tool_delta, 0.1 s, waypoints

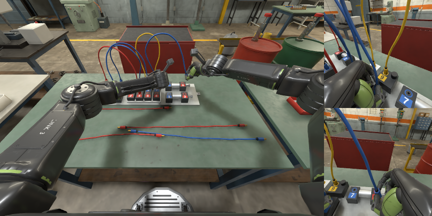R 134 394 577, -50 84 20, 26 -7 96, 3, tips 18 33 107, 20 58 108, 7 45 62, -10 44 55, -22 42 50. L -30 454 592, 28 83 49, 82 7 -57, 0, tips 18 -36 105, 18 -58 108, 6 -44 74, -10 -40 66, -21 -39 59. Base. Head 0 49. Camera 527, 0 75 66, 100 0 0

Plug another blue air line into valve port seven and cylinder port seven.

R500500500500500500497t500509495i501492496m500500500r500500499l501499501 L496502503500500500499t499496501i500505500m500500501r500500500l500500500 B500500500
